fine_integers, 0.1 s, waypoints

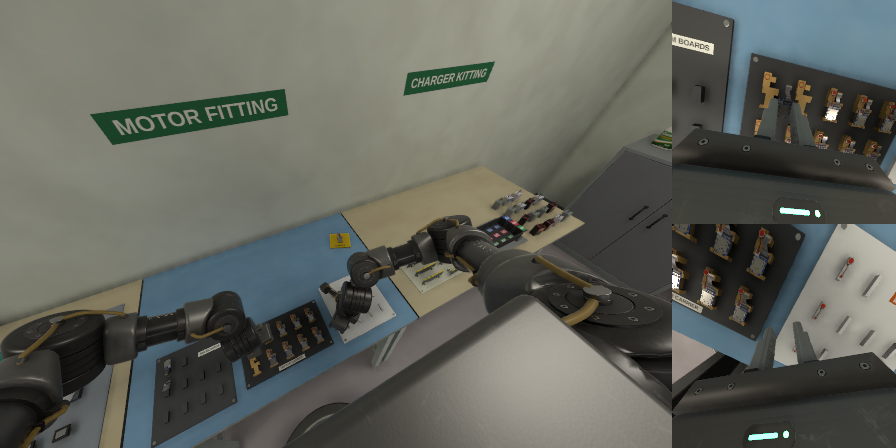R 388 -172 44, 19 16 -97, 65 -76 0, 26. L 444 82 43, 31 1 -95, 0 -100 -1, 18. Base. Camera 123 -37 796, 63 -31 -71, -44 -90 0
38846,-17194,4378,-28508,-10442,-3519,2582,44387,8230,4255,-30969,-14,-4899,1789,0,0,0

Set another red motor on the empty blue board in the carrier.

38701,-19978,3560,-28614,-10198,-3530,2582,45145,5437,3429,-31059,-90,-4758,1589,-2,0,0
